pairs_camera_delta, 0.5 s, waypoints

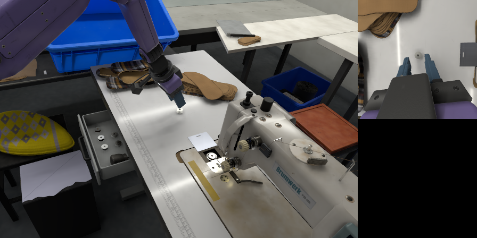R -7 -62 829, 29 51 81, 58 57 -58, 35. Camera 644, 10 -76 -65

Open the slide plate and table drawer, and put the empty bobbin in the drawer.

position x=+13 y=+23 z=+35 rotation rx=-0.2 ry=+0.0 rz=+0.0
